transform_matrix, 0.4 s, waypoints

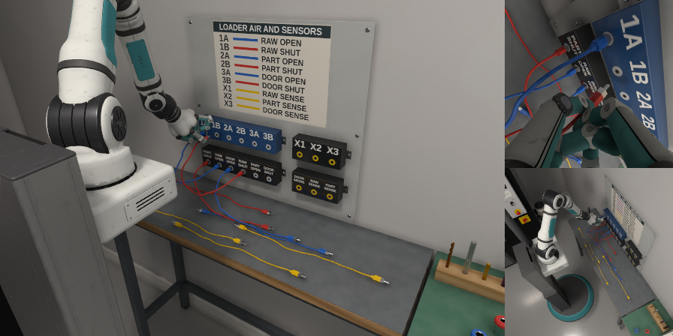R 581 204 1137, 65 -7 -75, 14 -97 21, 13, tips 0 -3 142, -14 4 120, 15 22 108, -6 13 149, 20 7 92. Base. Camera -322 -642 1646, 73 51 -46, 56 -83 -4
matrix: 0.743 0.137 0.655 0.581 0.239 -0.968 -0.070 0.204 0.625 0.208 -0.753 1.137; gripper: 0.013; thumb: 0.000 -0.003 0.142; index: -0.014 0.004 0.120; middle: 0.015 0.022 0.108; ring: -0.006 0.013 0.149; little: 0.020 0.007 0.092
base: 0.000 0.000 0.000

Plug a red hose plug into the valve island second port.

matrix: 0.739 0.140 0.659 0.610 0.240 -0.969 -0.064 0.207 0.629 0.205 -0.750 1.126; gripper: 0.000; thumb: 0.000 0.004 0.137; index: -0.014 0.004 0.118; middle: 0.016 0.022 0.108; ring: -0.004 0.005 0.146; little: 0.020 0.007 0.093
